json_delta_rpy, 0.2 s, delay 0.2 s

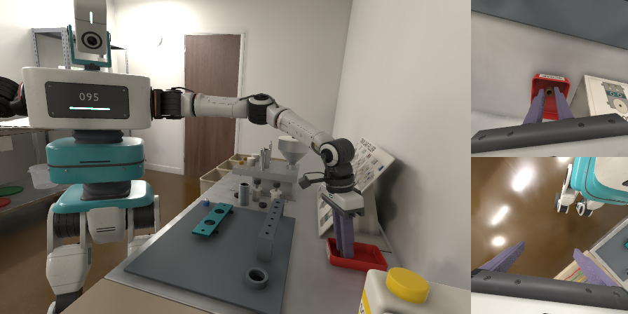R 330 -252 347, 0 0 -100, 0 100 0, 128. L 526 627 28, 11 19 -97, -96 28 -5, 25. Base. Camera 952 153 394, -91 34 -24, 33 94 6

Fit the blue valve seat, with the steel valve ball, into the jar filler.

{"left": {"position": {"x": 0.2, "y": -0.1, "z": 2.8}, "grip": 0.28}}
